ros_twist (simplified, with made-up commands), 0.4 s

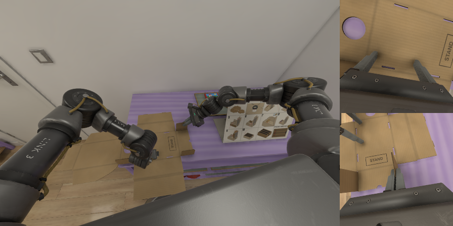R 485 -211 93, 16 59 -79, 99 -12 11, 2. L 383 41 18, 38 -5 -93, -12 -99 0, 99. Base. Head -15 50. Camera 122 -21 671, 62 -17 -76, -26 -97 0

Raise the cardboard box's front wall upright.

right_twist: {linear: {x: 0.033, y: 0.101, z: 0.026}, angular: {x: -0.52, y: 0.30, z: -0.03}}
right_gripper: {position: 0.000}
left_twist: {linear: {x: 0.000, y: 0.000, z: 0.000}, angular: {x: 0.00, y: 0.00, z: 0.00}}
left_gripper: {position: 0.099}
cmd_vel: {linear: {x: 0.000, y: 0.000}, angular: {z: -0.002}}
head: {pan: 0.00, tilt: 0.00}
